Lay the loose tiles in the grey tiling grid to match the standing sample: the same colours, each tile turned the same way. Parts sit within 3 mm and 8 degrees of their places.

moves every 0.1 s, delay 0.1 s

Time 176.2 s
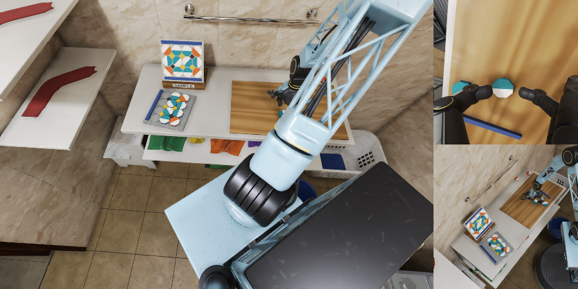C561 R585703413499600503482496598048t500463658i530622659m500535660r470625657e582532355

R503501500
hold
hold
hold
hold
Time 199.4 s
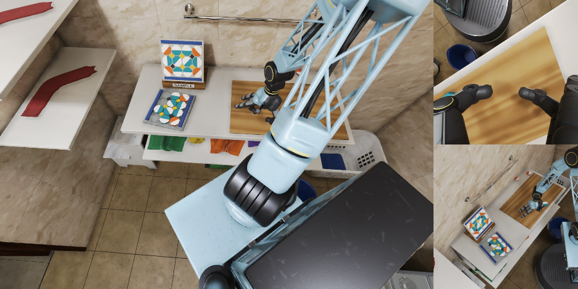C561 R558696398496600502423495563048t500463658i530622659m500535660r470625657e572523348

R563509487500508499500
R557512488499507499500
R550513489499507499500i500502498e529512492
R539511493500506499500
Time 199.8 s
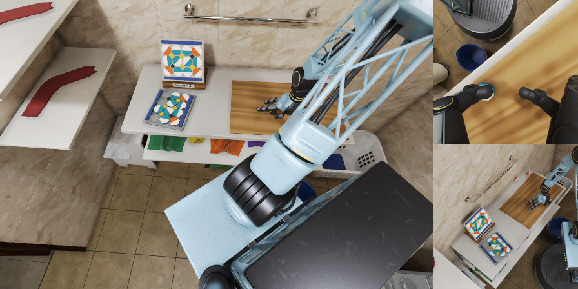C561 R582700393496600502430496571048t500463658i530623659m500535660r470625657e585526341

R529509494500504499500
R517505497500502499500i500503497
R508503498
hold
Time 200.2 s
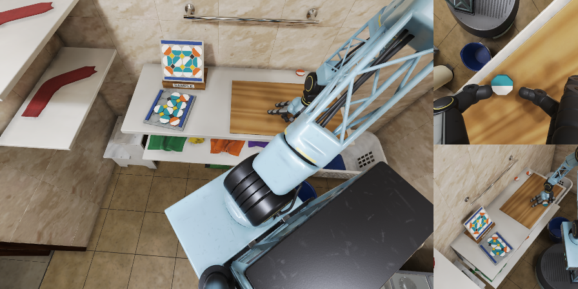C561 R593703390497600502434496575048t500463658i530623659m500535660r470625657e593530339

hold
hold
hold
hold
R501502500500499500500
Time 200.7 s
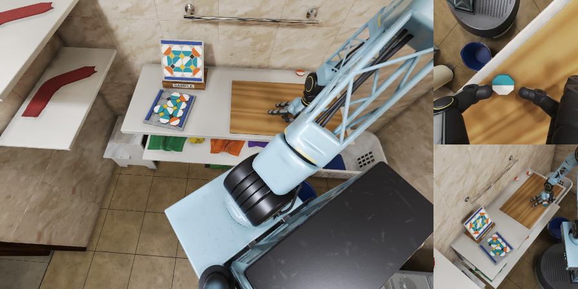C561 R594704390497600502434496575048t500463658i530623659m500535660r470625657e593530339

R502505499500498500500
R503507499501498500500
R502508499501498499500
R501508499500498499500
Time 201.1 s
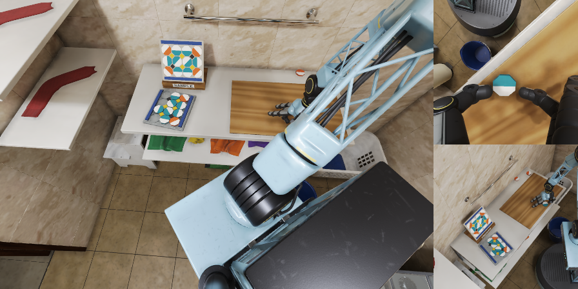C561 R595706390497600503432496573048t500463658i530622659m500535660r470625657e594531340

R501508500t500501500i500502498m500498500
R501506500t500504500m500495500
hold
R500501500m500495500
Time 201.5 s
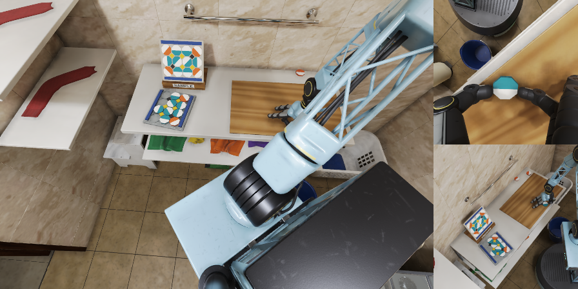C561 R595709390498600503431496572044t500465658i530622660m500532660r470625657e595533343

Rt500503500m500495500
Rt500502499m500498499
Rt500504499i500500499m500495498r500495504
Ri500497502r500493506
Ri500496503r500492506
